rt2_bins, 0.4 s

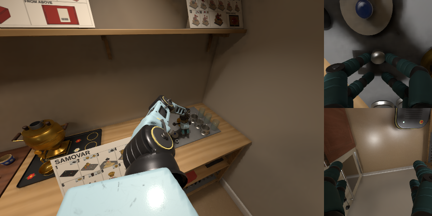R 331 -477 1267, 0 0 -100, 0 100 0, 112, tips 19 -66 131, 19 66 131, -19 66 131, -19 -66 131. L 380 640 827, 15 -3 -99, 18 98 0, 19, tips 19 18 131, 19 -18 131, -19 -14 130, -19 14 130. Base. Head 78 36. Camera 70 86 1517, 17 79 -59, 98 -21 0

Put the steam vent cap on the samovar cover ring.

0 128 128 128 128 128 128 0 128 128 128 128 128 128 128 128 128 128 128 128 128 128 149 128 128 128 255 128 124 127 128 132 127 128 132 127 128 123 127 128 128 128 128 128
